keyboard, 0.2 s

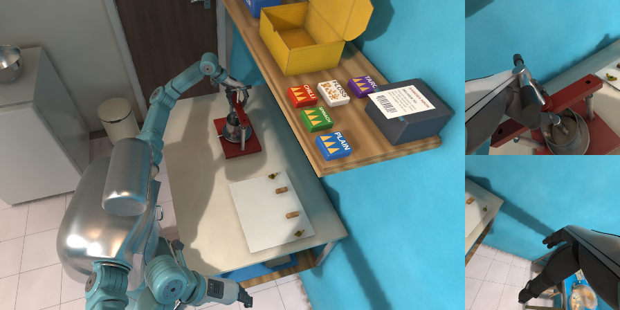R -19 799 170, 0 100 0, 100 0 -7, 96, tips 15 -12 123, 21 106 124, 4 106 125. L 28 924 985, 7 96 -27, -96 0 -26, 27, tips 16 -26 124, 24 -68 125, 7 -68 125. Base. Camera 1144, 0 80 61, 100 -1 0

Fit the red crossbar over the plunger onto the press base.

L> f4 k1 x15
